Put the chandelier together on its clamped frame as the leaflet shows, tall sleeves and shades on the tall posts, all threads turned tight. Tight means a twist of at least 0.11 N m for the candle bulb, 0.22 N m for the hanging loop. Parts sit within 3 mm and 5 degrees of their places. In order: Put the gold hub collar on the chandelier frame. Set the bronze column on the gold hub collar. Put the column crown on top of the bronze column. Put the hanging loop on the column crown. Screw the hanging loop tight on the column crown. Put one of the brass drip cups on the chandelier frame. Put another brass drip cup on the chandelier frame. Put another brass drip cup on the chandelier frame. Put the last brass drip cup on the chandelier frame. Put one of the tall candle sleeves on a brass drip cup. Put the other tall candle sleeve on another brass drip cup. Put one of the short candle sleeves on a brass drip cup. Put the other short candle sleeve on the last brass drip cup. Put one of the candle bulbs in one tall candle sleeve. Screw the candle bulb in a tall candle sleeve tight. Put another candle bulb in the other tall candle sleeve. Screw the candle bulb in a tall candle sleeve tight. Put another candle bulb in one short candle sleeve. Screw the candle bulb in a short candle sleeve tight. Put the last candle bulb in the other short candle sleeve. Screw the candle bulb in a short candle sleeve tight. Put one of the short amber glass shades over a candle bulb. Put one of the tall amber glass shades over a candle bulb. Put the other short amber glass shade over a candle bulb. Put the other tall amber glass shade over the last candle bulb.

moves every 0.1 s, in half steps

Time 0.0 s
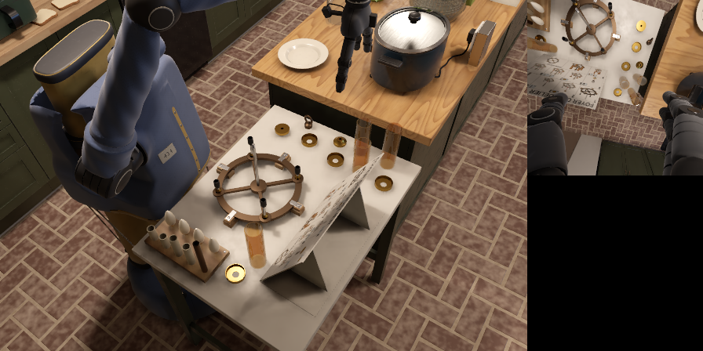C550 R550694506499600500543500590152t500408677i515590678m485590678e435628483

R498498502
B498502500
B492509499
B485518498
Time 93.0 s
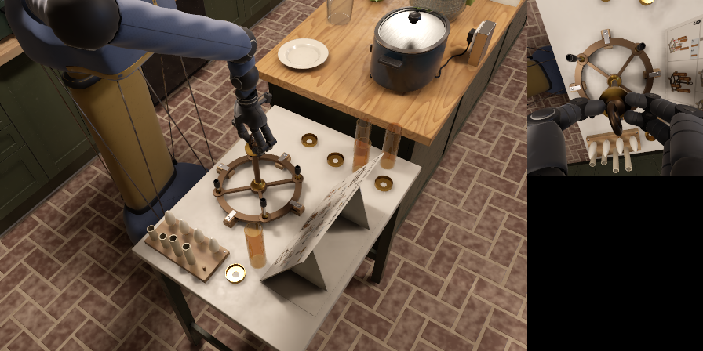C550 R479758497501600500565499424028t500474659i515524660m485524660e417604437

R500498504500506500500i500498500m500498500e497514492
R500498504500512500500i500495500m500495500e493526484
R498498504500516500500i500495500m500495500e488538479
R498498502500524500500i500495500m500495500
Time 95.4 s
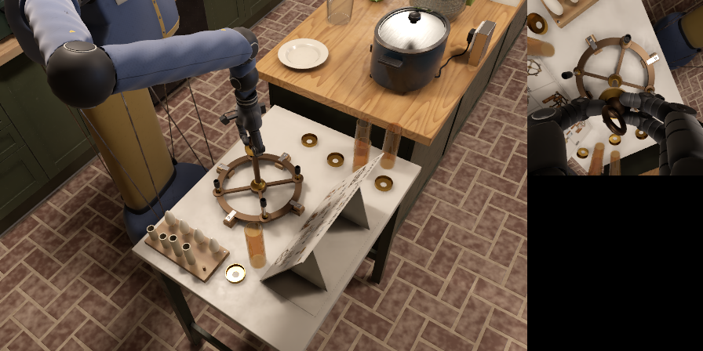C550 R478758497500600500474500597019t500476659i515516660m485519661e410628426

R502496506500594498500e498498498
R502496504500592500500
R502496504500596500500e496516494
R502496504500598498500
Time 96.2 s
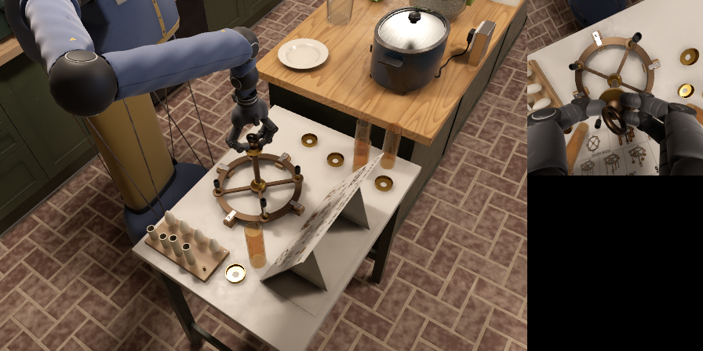C550 R478758498500600500587500549019t500476659i515516660m485519661e410632425

R500496502500600500500e493516492
R500496502500600500500e496510496
R500496502500600500500
R500496502500574500500
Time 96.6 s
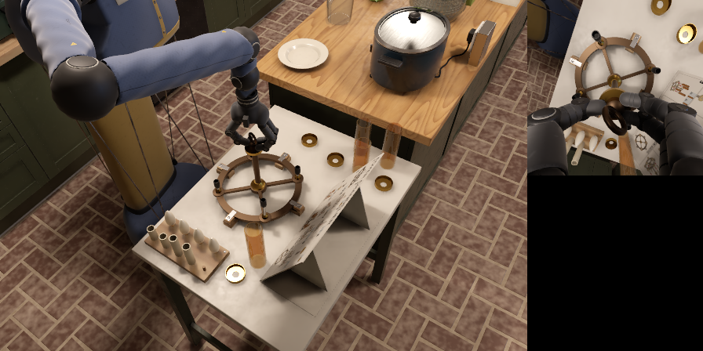C550 R479758498500600500597500478019t500476659i515516660m485519661e410635425

R498496502500534500500
R498496502500508500500
hold
Ri500495498
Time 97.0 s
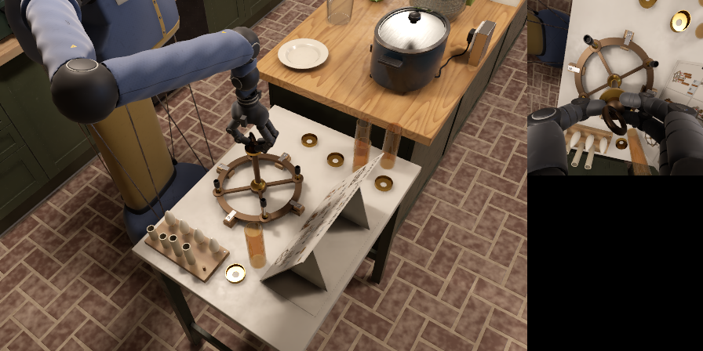C550 R479758498500600500593500463019t500476659i515516660m485519661e409636424

R498496502500494500500t500504498i500498499m500496498
R498494502500490500500t500499500i500500499m500500501
R498494502500466500500t500498500i500502500m500502500e498494500
R498496502498432500500t500497500i500503500m500503500
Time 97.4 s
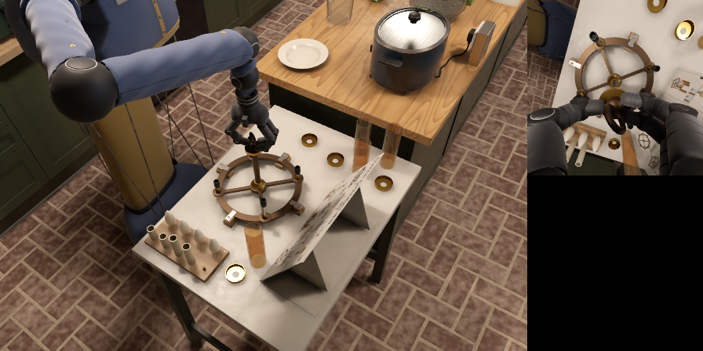C550 R479758497501600500598499480023t500474659i515518661m485520661e409635424

R498496502498408500500t500496500i500503500m500504499e500486502
R498498504500402502500i500503500m500504500
R498496504500402502500t500499500e498490500
R498498502498402500500t500502500i500505500m500502500
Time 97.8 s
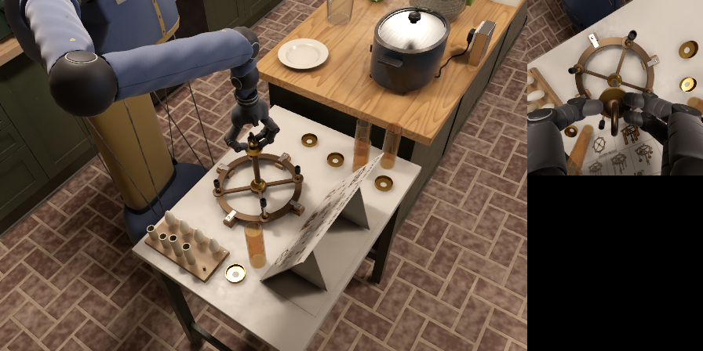C550 R478758498500600500587500549029t500471659i515521661m485524661e410632425

R498498502498402500500e498488500
R498498502500402500500t500502500m500500499e498482504
R498498502500402500500
R498498502498402500500t500501500
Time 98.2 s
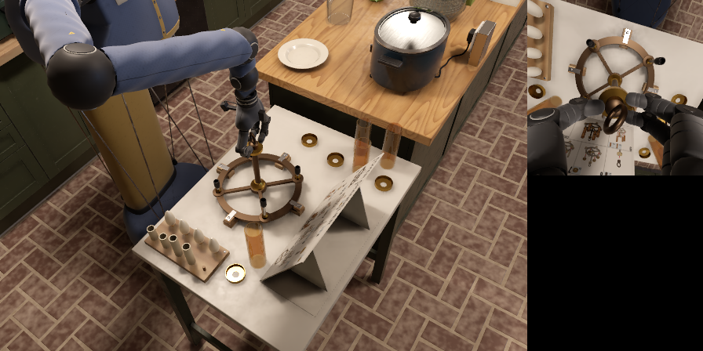C550 R478758497500600500542500591029t500473659i515525661m485524660e410629426

R500498502498404500500e502492502
R500498502498428500500
R500496504500466500500
R498498504500492500500
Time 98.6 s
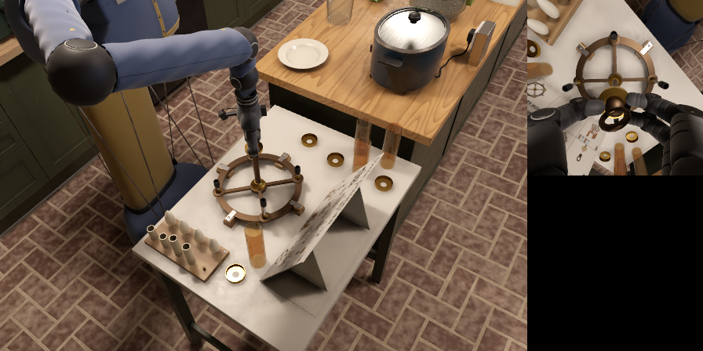C550 R478758497500600500493500600029t500473659i515525661m485524660e411627426

hold
Ri500498500m500499500
R498496504500504500500i500494500m500495500
R498496504500508500500
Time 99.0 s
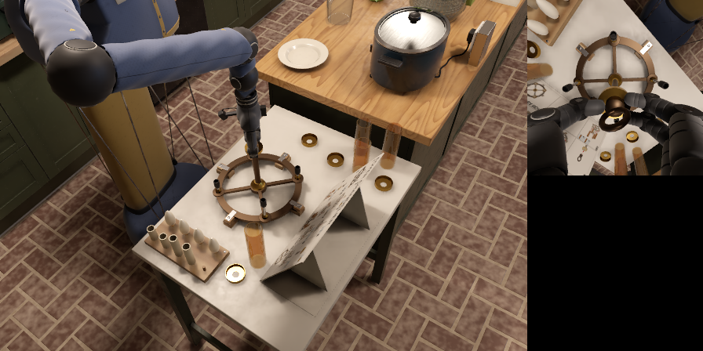C550 R478758497501600500494500600026t500473659i515521661m485522660e411627426

R500498502500512500500i500494500m500495500
R500498502500518500500i500494500m500495500
R498498504500540500500i500494500m500495500e498506498
R498498504500572500500t500502499i500498499m500499499
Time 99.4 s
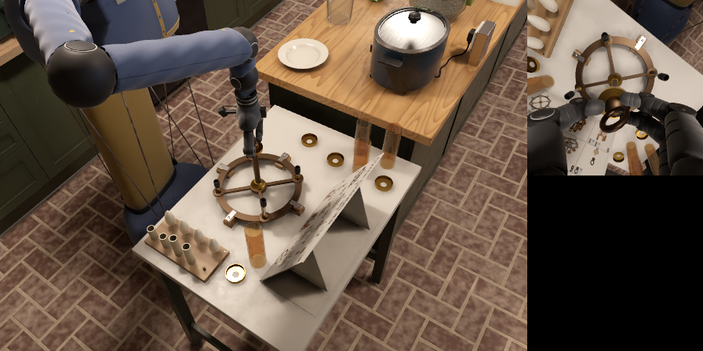C550 R478758498500600500517500599021t500473659i515516661m485518661e411628426

R500498504500592500500t500506497i500498497m500497497e496516494
R500498502500598500500t500509496i500497497m500495497
R500496502500600500500i500496497m500494497e493518492
R500496504500600498500t500509497i500494497m500492497
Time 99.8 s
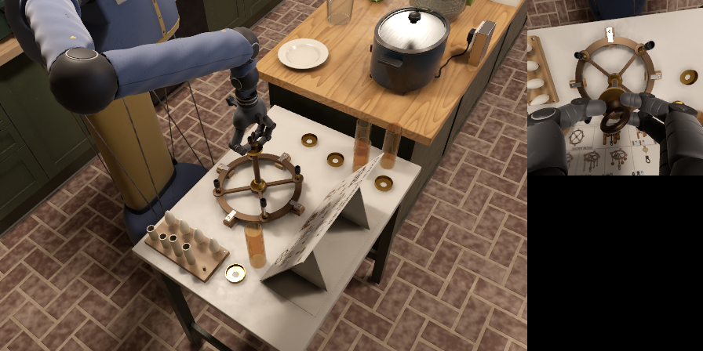C550 R478759497500600500578500563019t500476658i515516660m485518660e410631425

R500496504500600498500e494514494
R500496504502600500500
R500496504502600500500e494516494
R500496502500598500500
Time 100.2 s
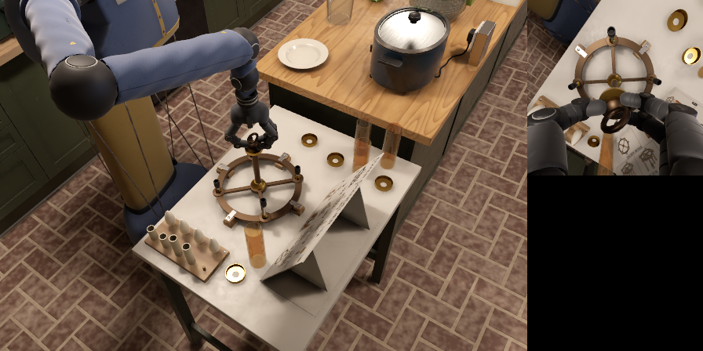C550 R479759498500600500600500496019t500476658i515516660m485518660e410634425

R500496504500590500500e496512496
R500496504500554500500
R498496504500518500500
R498496504500502500500
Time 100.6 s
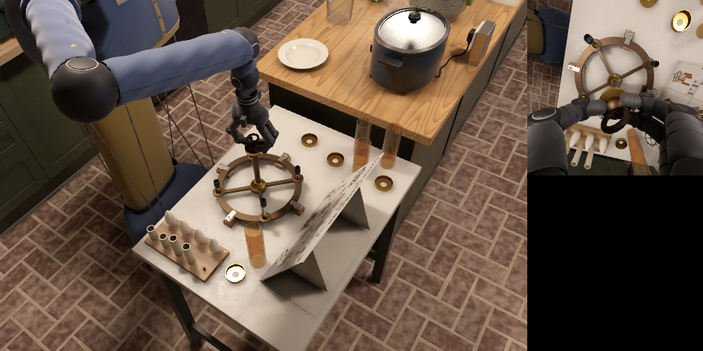C550 R479759498500600500593500463019t500476658i515516660m485519660e410635424

hold
Rt500506497i500496498m500494497
R498494504500494500500t500502499i500499499m500498499
R498494504500480500500t500499500i500501500m500501500
R498494502500448500500t500498500i500502500m500502500
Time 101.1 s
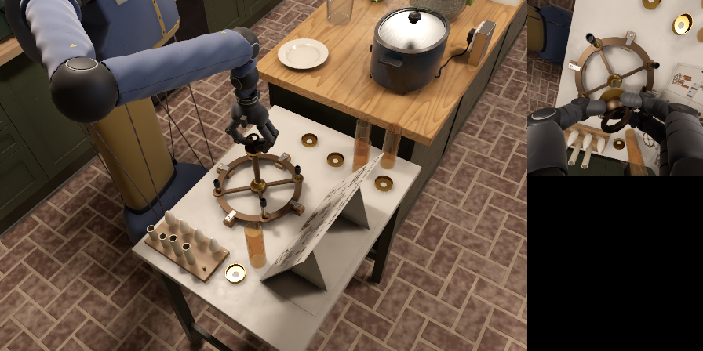C550 R479758498500600500595500469021t500475659i515517660m485519661e409635424

R498494502498418500500t500497500i500503500m500503500e498490500
R498496502498404500500t500496500i500505500m500505500
R500498504498402500500t500488501i500516499m500514499e500484502
R498498502500402502500t500491500
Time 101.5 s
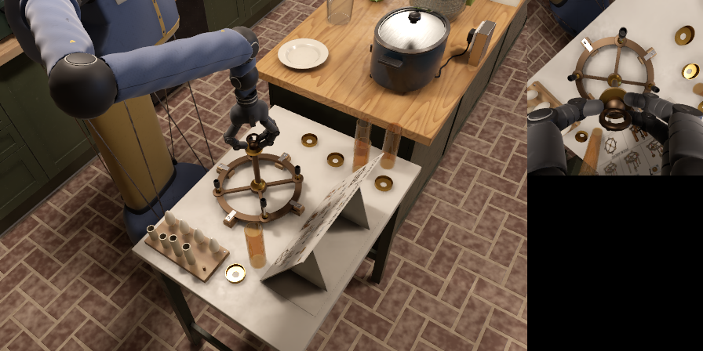C550 R478758498501600500594499533034t500469659i515525660m485526661e410633425

R498496502498400502500t500495500i500510500m500508500
R498496502498400500500i500503500e498490500
R498496502500402500500
R498494502500402500500e498480504
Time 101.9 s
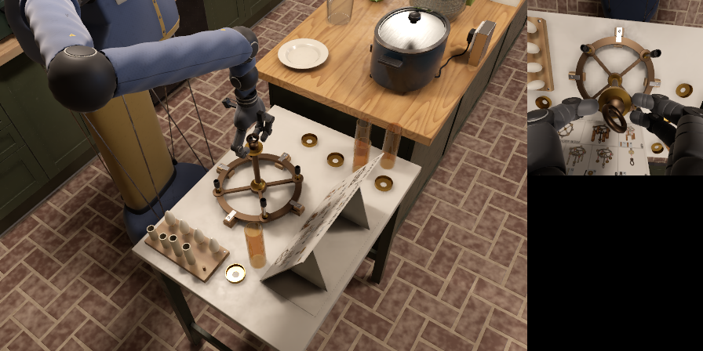C550 R478758497500600500556500583047t500464659i515534660m485534660e410630426

R500492502498400500500
R500490502498402500500
R500490502498402500500e498486502
R500488502500400500500e498480504
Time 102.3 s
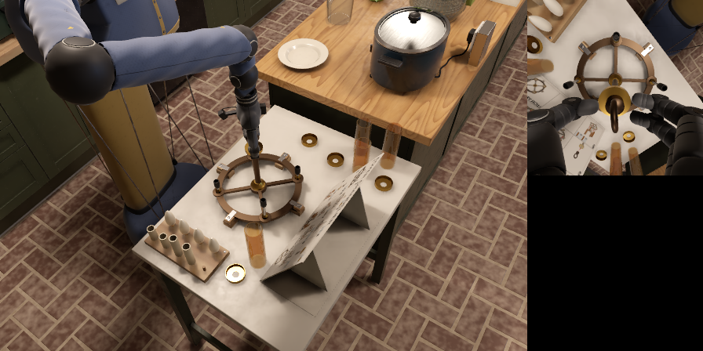C550 R478757497501600500479500598047t500464659i515534660m485534661e410625427

R500486502498400500500e498480504
R498488502498402500500e498482504
R500486504498402500500e498482504
R500484502500402502500e498482504
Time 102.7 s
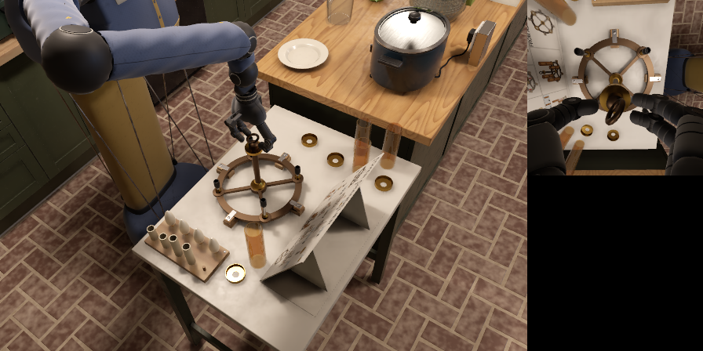C550 R479754497501600500419501559047t500464659i515534660m485534661e411620428

R498486502498402502500e498482504
R500484502498400500500e496478504
R500486504500400500500e496480504
R500486504500400500500e496480504
